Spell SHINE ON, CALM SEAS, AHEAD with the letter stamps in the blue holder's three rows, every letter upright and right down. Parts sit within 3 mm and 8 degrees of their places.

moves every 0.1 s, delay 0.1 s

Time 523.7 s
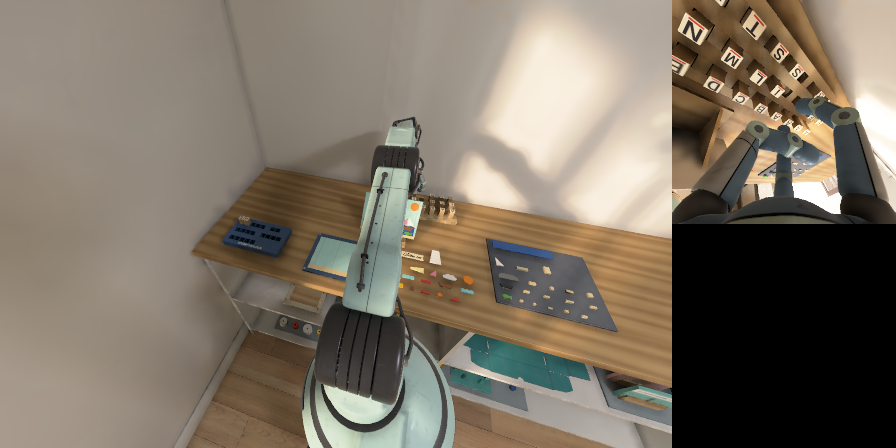C546 R584651455534594500594466501035t500528602i521512647m479512647e538576373 E427546

R500519500
R500525499
R500526500
R500524500
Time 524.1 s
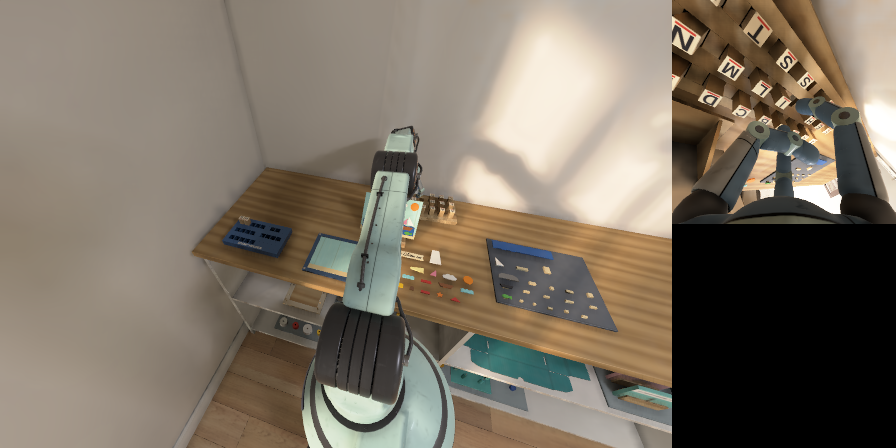C546 R584659454534594500594466500035t500528602i521512647m479512647e538580373 E427546

R500518500
R500512500
R500506500
hold
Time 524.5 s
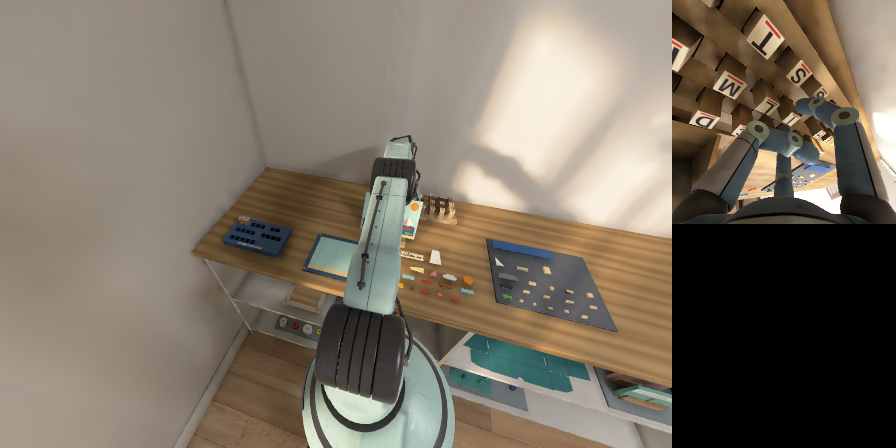C546 R584666454534594500594466500035t500528602i521512647m479512647e539585374 E427546

hold
Ri496498501m504498501
hold
hold
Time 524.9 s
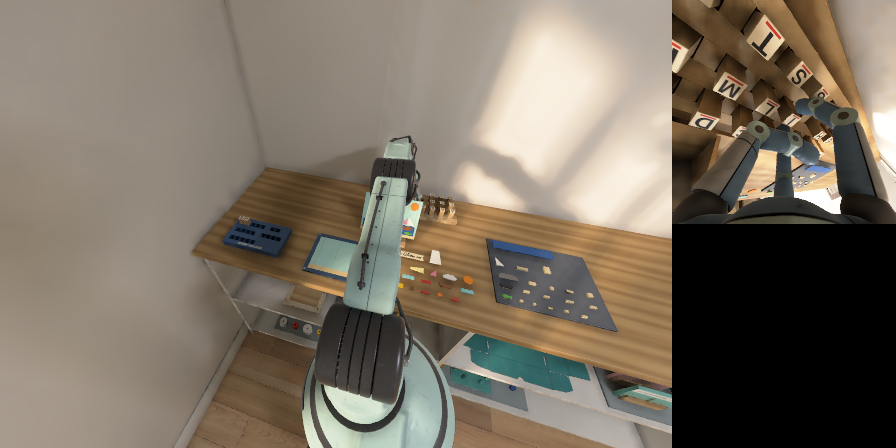C546 R584666454534594500594466500033t500528602i520511647m480511647e539585374 E427546

Ri496498500m504498500
Ri496498500m504498500
hold
Ri496498500m504498500
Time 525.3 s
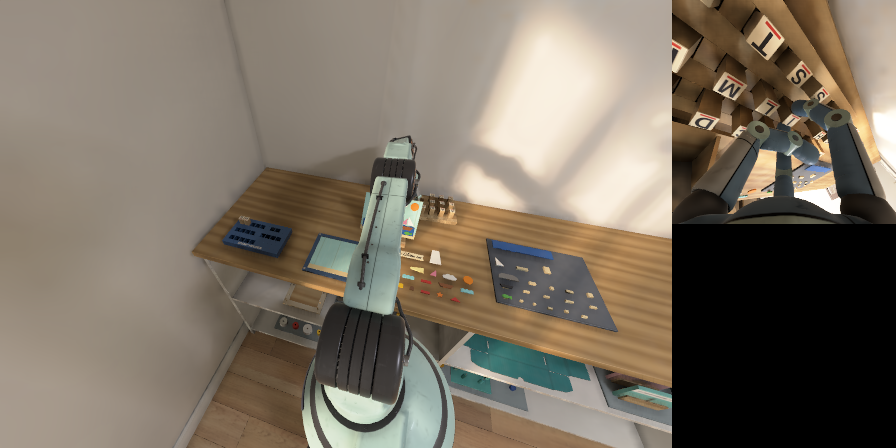C546 R584666454534594500594466500028t500528602i516509648m483509648e539585374 E427546

Ri496498500
Ri496498500m504499500
Ri496498500m504499500
Ri495498500m505500500
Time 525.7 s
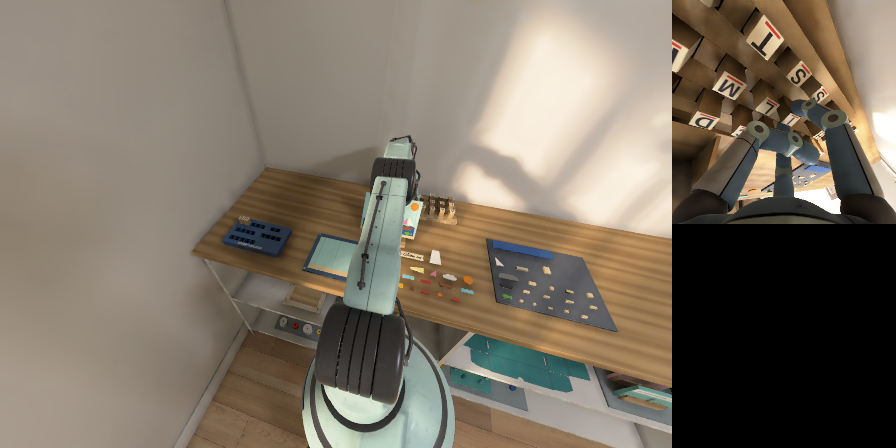C546 R584666454534594500594466500027t500529602i516508650m484509649e539585374 E427546

Rm506500500
R500500500
R500496500
R500489500
